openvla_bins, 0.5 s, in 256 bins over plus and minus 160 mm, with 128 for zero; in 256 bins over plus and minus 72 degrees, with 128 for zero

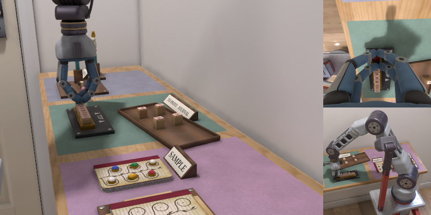R -201 -29 905, 1 95 30, 95 -11 31, 0, tips 18 -7 146, 18 6 146, -18 9 145, -18 -4 144. Camera 288, -1 -95 -30

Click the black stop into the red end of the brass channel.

129 136 130 128 128 128 0 128 127 128 128 128 128 128 128 128 128 128 128
